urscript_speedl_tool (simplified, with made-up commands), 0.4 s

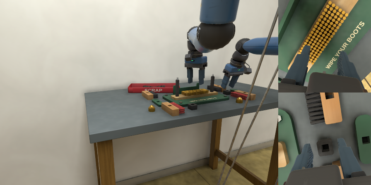R 489 212 938, -11 94 32, 95 0 32, 46. L 279 165 848, 7 100 6, 65 0 -76, 50. Base. Camera 1083, -1 25 97, 100 3 0

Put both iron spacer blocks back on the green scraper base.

right: speedl(in_tool([0.000, 0.000, 0.000, 0.00, 0.00, 0.00]), a=5)
right: rq_move(129)
left: speedl(in_tool([-0.096, 0.050, -0.014, 0.09, 0.13, -0.70]), a=5)
left: rq_move(129)
set_base([0.000, 0.000, 0.000])
